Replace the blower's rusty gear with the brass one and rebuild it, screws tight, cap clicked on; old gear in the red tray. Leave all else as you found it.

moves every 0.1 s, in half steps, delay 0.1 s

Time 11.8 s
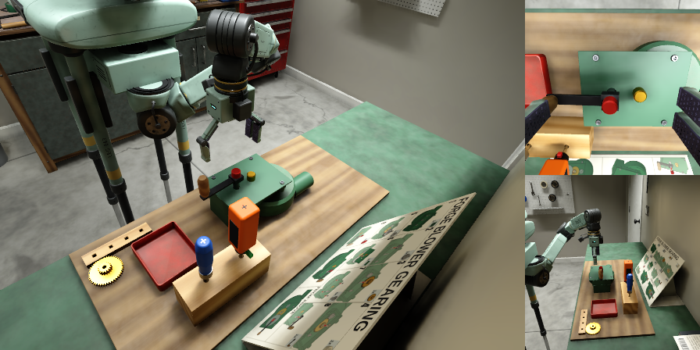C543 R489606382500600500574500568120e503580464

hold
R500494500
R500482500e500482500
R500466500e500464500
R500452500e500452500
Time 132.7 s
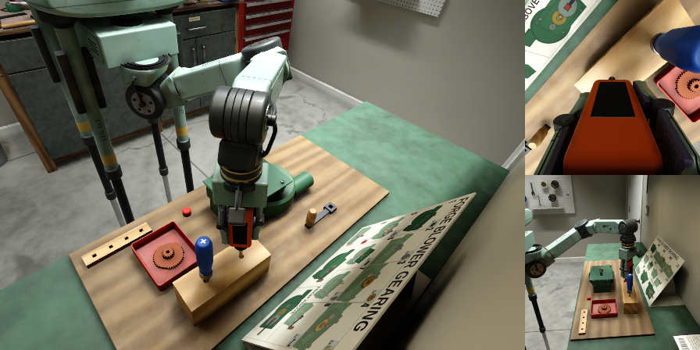C543 R498612333503600501400503503042e505568420

R496420499
R494426508
R491434519
R485446540
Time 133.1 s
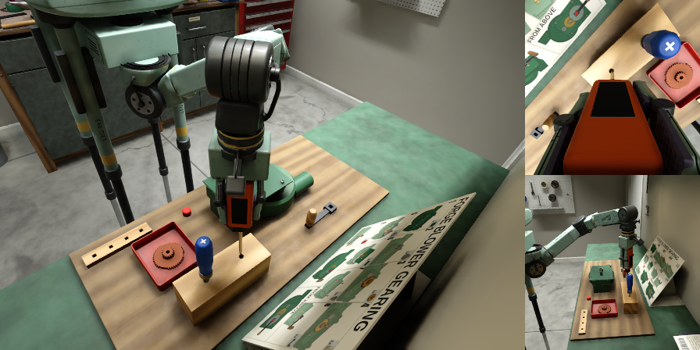C543 R497596334502600501400502504042e501562420

R477458562
R471470580501500502500e519506561
R467480590e525520566
R468492594501500504500e519514576
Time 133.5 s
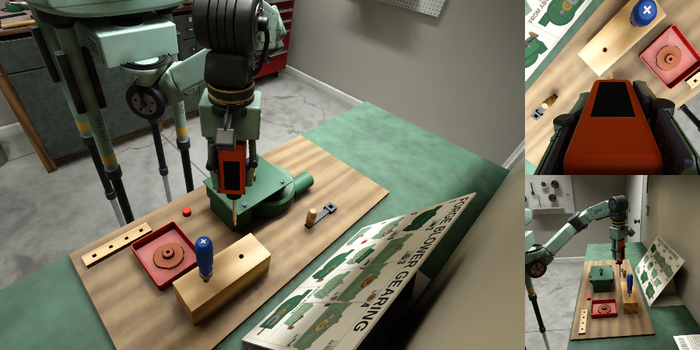C543 R491588348503600500400503503042e503561432

R466496594
R465500597
R466504592
R467510590501500504500
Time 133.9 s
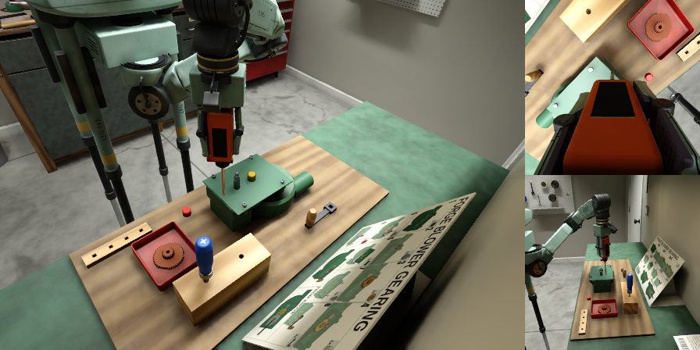C543 R485588365502600500400502503042e505562445

R470510578e494508575
R477510562e492504561
R486510542e493504540
R492506521e498504521
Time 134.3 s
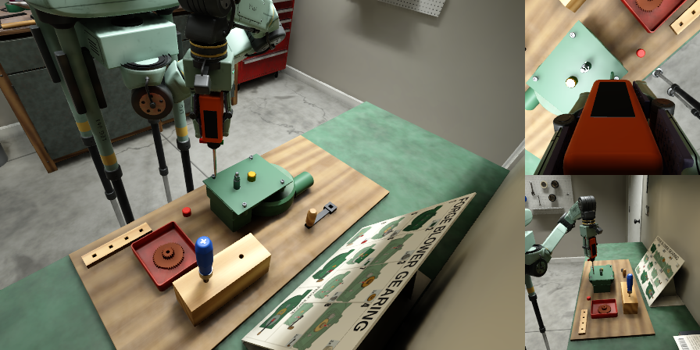C543 R479590382501600500400501503042e504564462

hold
R500498500
hold
R500500500
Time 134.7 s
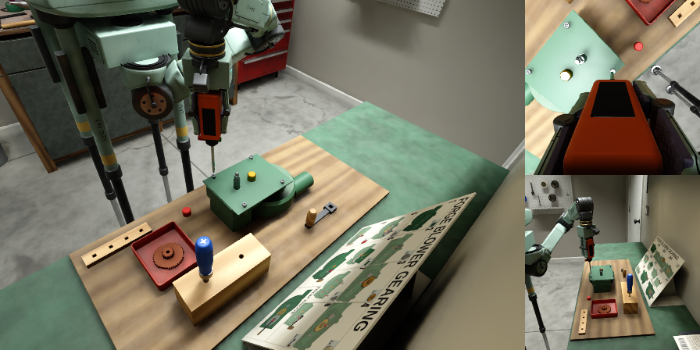C543 R478591384500600500400500503042e503564463

R500504500
R500510500501500502500
R500516500
R500518500
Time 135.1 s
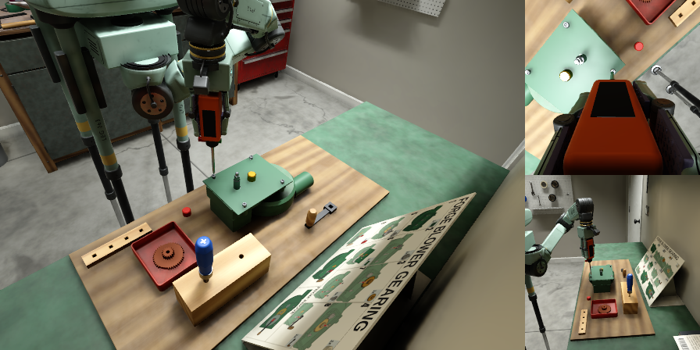C543 R478593384500600501400500503042e504566463

R500516500
R500518500
R500520500
R501522497
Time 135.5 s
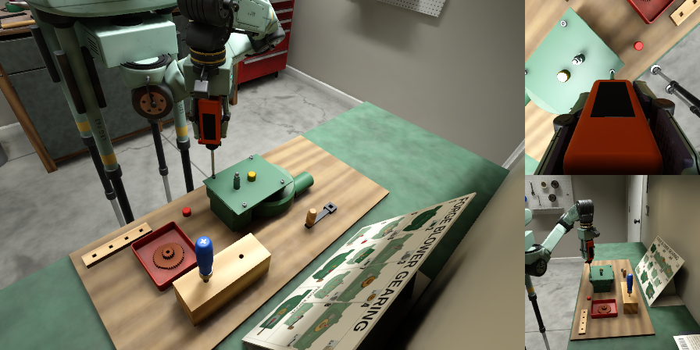C543 R478594384500600501400500503042e504566463

hold
R501522497
hold
hold
